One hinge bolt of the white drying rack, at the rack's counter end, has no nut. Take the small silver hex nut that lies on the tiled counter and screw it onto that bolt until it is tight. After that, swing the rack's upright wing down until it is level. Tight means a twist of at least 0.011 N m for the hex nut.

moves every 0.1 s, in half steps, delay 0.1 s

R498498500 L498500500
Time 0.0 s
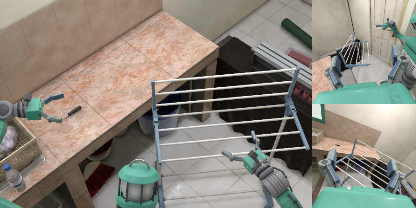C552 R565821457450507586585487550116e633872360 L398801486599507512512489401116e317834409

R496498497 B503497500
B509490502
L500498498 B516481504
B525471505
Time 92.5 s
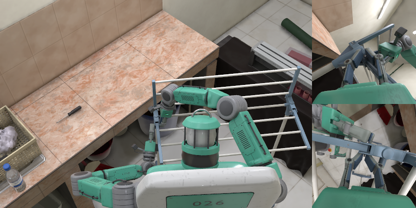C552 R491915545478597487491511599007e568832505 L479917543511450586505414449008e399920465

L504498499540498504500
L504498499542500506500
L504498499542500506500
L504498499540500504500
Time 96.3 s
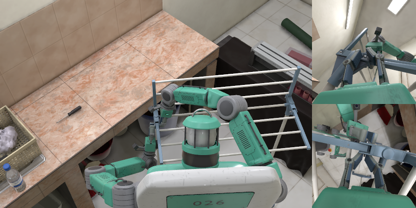C552 R491915545478597487491511599007e568832505 L479917544512415551509450414015e412924474

L501496496446500495500
L502496498446502495500
L502496498446502495500
L502494498453504499500
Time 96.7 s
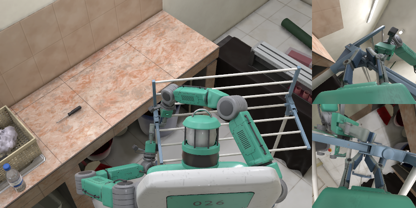C552 R491915545478597487491511599007e568832505 L479917543510441580506420440015e402922467

L503496496463508501500
L502496498479508502500
L504496499
hold
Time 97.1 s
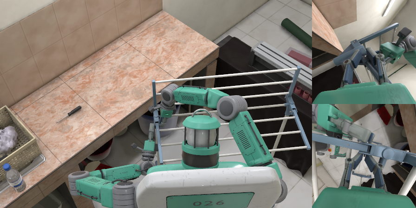C552 R491915545478597487491511599007e568832505 L479917543514460591504409459015e396917464

L504498499500500500492
hold
hold
hold
hold
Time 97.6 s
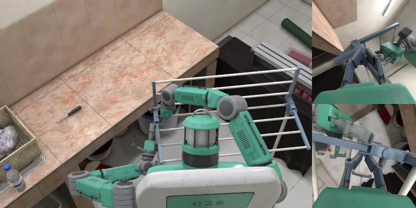C552 R491915545478597487491511599007e568832505 L479917543514460591504409460009e396917464

hold
L505496497502500500500
L505496497510498500500
L507498497520494500500
L507498497531494500500
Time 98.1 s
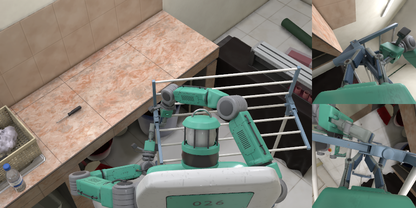C552 R491915545478597487491511599007e568832505 L479917543512456589504410456008e396918464

L507498497536496501500
L504498499540498502500
L504498499540500504500
L504498499540500506500
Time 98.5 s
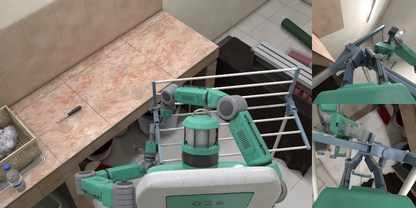C552 R491915545478597487491511599007e568832505 L479917543510435575506425434009e402922467

L504496499540500506500
L504496499542500504500
L504498499542502504500
L504498499540502504500
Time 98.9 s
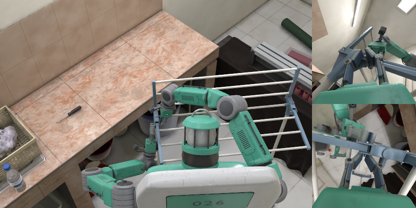C552 R491915545478597487491511599007e568832505 L479917544512416554508447416009e409924472

L504498499540500506500
L504498499540500506500
L504498499540500504500
L504498499536500505500
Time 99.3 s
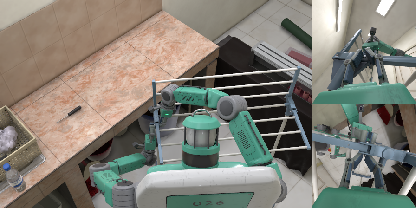C552 R491915545478597487491511599007e568832505 L479917544515405528509473404008e417924478

L504498499528500503500
L505498497516500503500
hold
hold
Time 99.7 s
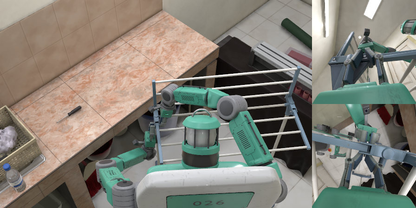C552 R491915545478597487491511599007e568832505 L479917544516402512510489401008e425924483

hold
hold
L502496498500500500500
hold
hold
hold
R500498498500500500507 L502496498500500500507
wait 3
L503496496
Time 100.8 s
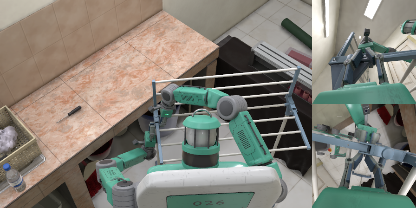C552 R491915545478597487491511599009e567832505 L479917544515402513510489401015e425924482

hold
R501496494 L501496496500500502500
R503488495 L497498493495504503500
R505478495 L489498492489506506500
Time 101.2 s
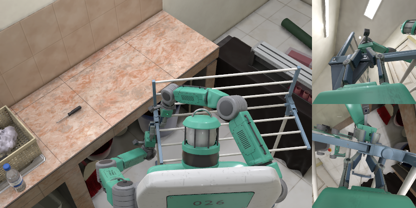C552 R491915546478597487491511599014e567832505 L479917544516402513510489401015e424924482

R511462498 L478498489480510506500
R515452499502500500500 L472498486472512507540
R516446501506500501500 L477498483468512508500
R514448501510500502500 L488496479466512510500
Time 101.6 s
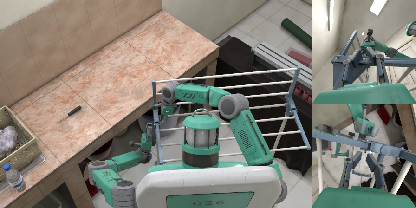C552 R493909545478597488491511599014e569827503 L475917542521405525504476403015e414922478

R514454501518498502500 L499496475466514510500
R514464501520498500500e517468487 L505496476470514508500
R508478500e527500509 L505496485483508505500
R504492501504500501500e533534531 L505496495495502503500
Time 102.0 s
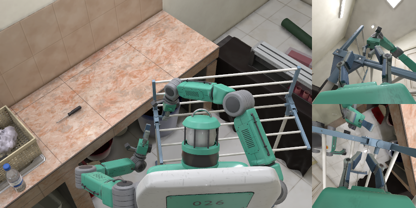C552 R495899546477597500490498599014e575818501 L473917538530416545497451413055e400916470

Re533552539
Re531558539
Re528562536
Re522566533
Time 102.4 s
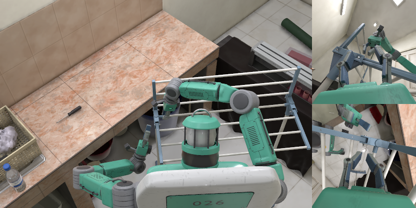C552 R495899546477597500490498599014e581826506 L474917538531417546497451413055e400916470

R503498496e519570530
Re515572527
Re509578524
Re502582521
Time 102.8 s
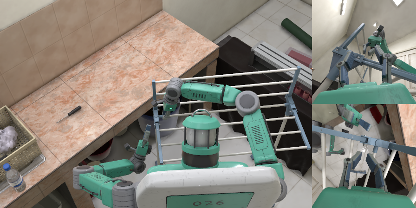C552 R496899546477597500490498599014e586839513 L474917538531417546497451413055e400916470

Re495580515
Re490578510
Re487582506
Re478582500 Le502500500
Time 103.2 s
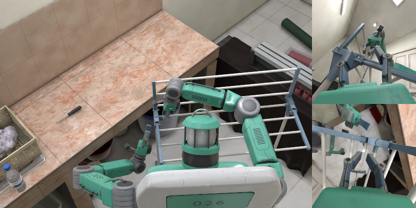C552 R496899546477597500490498599014e587855516 L474917538531417546497451413055e400916470

Re472578497
R500498498502498498494e471572490 L503498496498502502500
R506486499514498501500e491540496 L504496489487506504500
R510472500526498501500e514500503 L506494479474510507500
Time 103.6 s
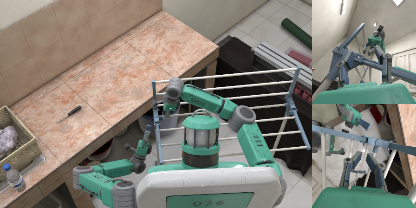C552 R496899546477597500489497599014e583871516 L474917538531417546497450413055e399916470

R514464503533498500500e524486505 L510494471466514510500
R512464502533498500500 L510494471466514510500
R511466504532496502500 L509494473466514510500
R513466505532496502500 L509496473466514510500
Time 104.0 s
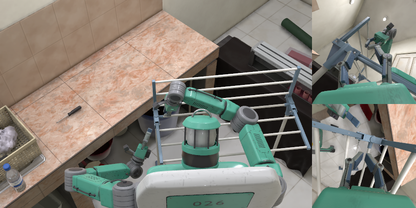C552 R498893547476595520488477597007e588871516 L475917533540431560493433426055e391910464

R514466503531498500500e522486502 L510494471466514510500
R512466502531498500500e514500501 L510494471466514510500
R511468506532498502500e516502501 L510496471466514510500
R513472509532498502500e520492502 L509496473467514510500
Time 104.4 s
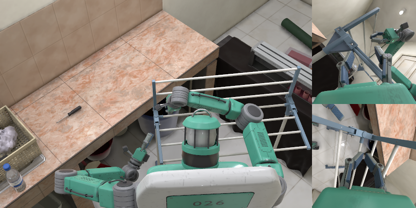C552 R500886548475588541486455588007e593868517 L477916527551451571492416447055e382902458

R514476513533496500500e520488502 L509494473467514510500
R513480519533496500500e518494502 L510496471466514510500
R512486523533498500500e516500501 L509496473466514508500
R513488527532498502500e522506500 L511496476466514508500
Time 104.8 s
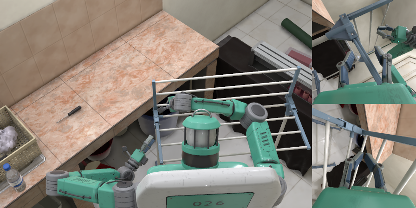C552 R502882551473576559485436575007e597866517 L478916522560473575494405470055e376894452

R513490527532496502500 L517494485470512508500
R513490527532496502500 L525494497476512508460
R509496526530498502500 L534498515483508505460
R506496530526498501500 L538496526487506504460
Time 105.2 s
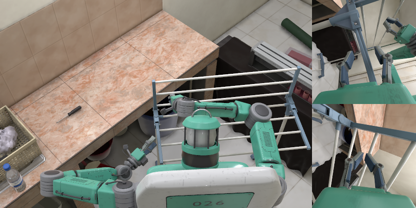C552 R504880558471558576484418556007e604867517 L482916519569494572498400494055e373887451

R502502531520498500500 L534498525491504502500
R500506531514500501500 L524496515493502503465
R495508524 L511496506
R497506518
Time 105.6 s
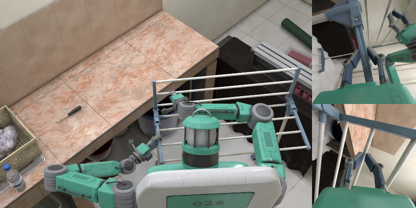C552 R504881564470548583484412545007e604868517 L488916524570499571499400500019e376888456

R497504516
R498504518498500500500
R498502522
R499502526496500499500
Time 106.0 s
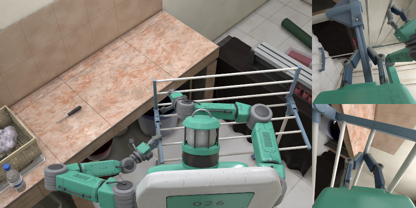C552 R503882568470547583484412545007e603868517 L488916524570499571499400500019e376888456

R499504528496500499500e490504500
R498506530494500499500e488508500
R497508534495498497500
R497512536494498499500
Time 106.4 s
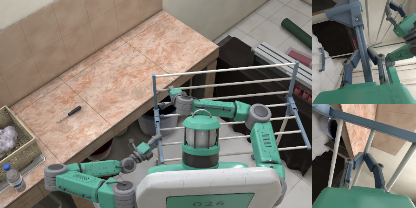C552 R503883574471550582483413547007e602869517 L488916524570499571499400500019e376888457

R497514536494500499500
R497518536494500499500
R499522536494500499500
R499524535492500498500
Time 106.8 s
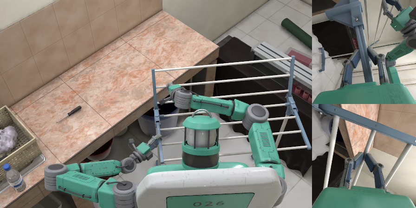C552 R502885581471553580482415550007e599868517 L488916524570499571499400500019e376888457

R499528535493500496500
R498530532493500496500
R498534530492500498500
R499536526492500498500e474518497
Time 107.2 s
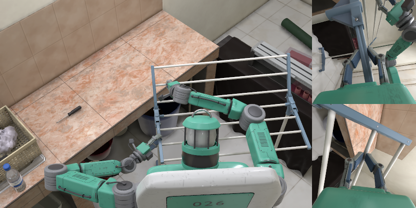C552 R501890589472557577480418554007e595869517 L488916524570499571499400500019e376888457

R500538522492500498500e474518497
R500536520492500498500e472518497
R500536518493500496500
R501536515495500497500
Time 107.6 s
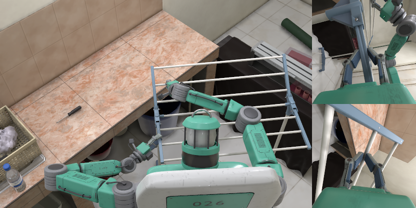C552 R500898595473562574479421558007e591872517 L488916524570499571499400500019e376888457

R502534513494500499500
R502532511494500499500
R503530507
R501528504496502499500
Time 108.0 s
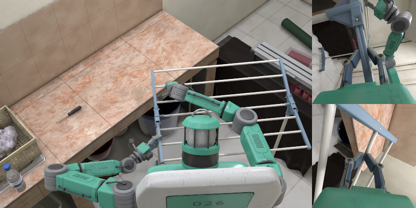C552 R500906598474565571478424561007e587874516 L488916524570499571499400500019e376888457

R502526502496500499500
R502522500496500499500
R502518498
R502514498498500500500
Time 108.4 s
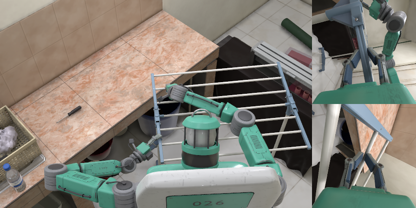C552 R500912599475567569477426563007e586876516 L488916524570499571499400500019e376888457

R502508498
hold
hold
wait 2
R502504500
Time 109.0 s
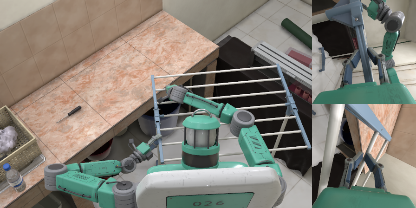C552 R500914599475568569477426564007e585877515 L488916524570499571499400501019e376888457

R502506500
R502508498
hold
R504508501
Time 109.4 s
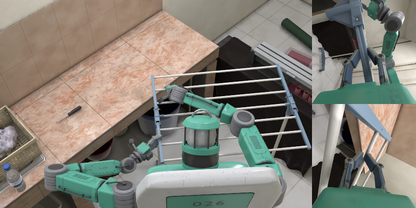C552 R500914599475567569477426563007e585877515 L488916524570499571499400501019e376888457

hold
hold
L502498500500500500500
hold
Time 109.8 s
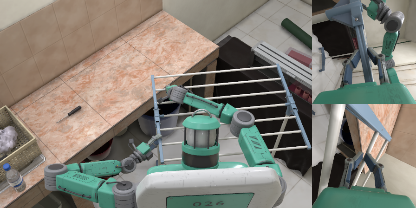C552 R500914599475567569477426563007e585877515 L488916524570499571499400501019e376888457

hold
hold
hold
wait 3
R504506499 L502498500500500500540
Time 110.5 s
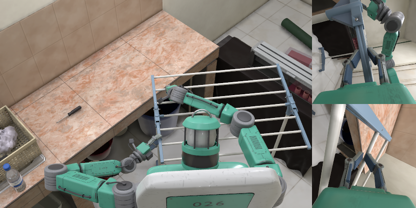C552 R500914599475567569477426563007e585877515 L488916524570499571499400501019e376888457

R505496493 L502498500500500500540
R509482485 L500498498500500500540
R514458472 L494498489502500502540
R518436459500500500540 L484496477502500502540
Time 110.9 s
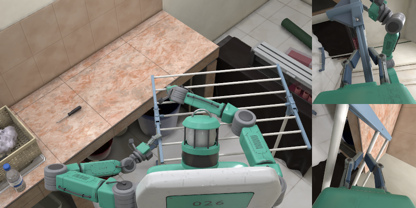C552 R501912597475568569477427564007e587876516 L488916524570500571499400501035e376888456

R527432446502500500540e546480507 L467494459502500500523
R536440440504500501540 L455490450
R543448435506500501540 L447482451
R546452432508500500540 L443470456
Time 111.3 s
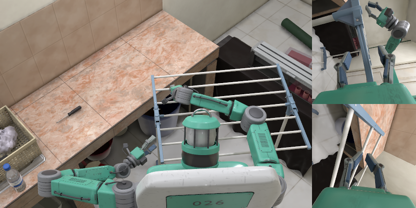C552 R507900586475566570477425562020e598872517 L480915516570499571499400500070e371884447

R548456430508500500540 L442462462
R548456430508500502533e554490496 L447460467
R548456432508500502500e552494494 L460466476
R548456432508500500500 L475476483
